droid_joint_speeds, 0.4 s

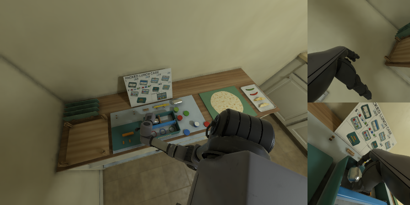R joints -7 -5 82 -52 -69 72, 371 -352 86, -14 -20 -97, 51 -85 11, 30, tips 15 14 124, 23 73 126, 5 45 63, -12 43 55, -28 40 51. L joints -32 7 139 153 41 -159, 386 238 296, 52 30 -80, -83 -7 -56, 96, tips 15 12 123, 26 -105 124, 5 -106 125, -16 -106 122, -40 -102 103. Torso joints 795. Base. Camera 191 -60 953, 23 -45 -86, -89 -46 0

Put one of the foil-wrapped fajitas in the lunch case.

[-0.01, -0.01, 0.12, 0.02, -0.06, -0.09, 0.61, -0.001, -0.008, 0.000, 0.003, 0.021, -0.002, 0.000, -0.001, 0.017, 0.000, -0.007, 0.019, 0.002, -0.006, 0.014, 0.00, 0.00, 0.00, 0.00, 0.00, 0.00, 0.00, 0.000, 0.000, 0.000, 0.000, 0.000, 0.000, 0.000, 0.000, 0.000, 0.000, 0.000, 0.000, 0.000, 0.000, 0.000, 0.000, 0.000, 0.000, 0.000]
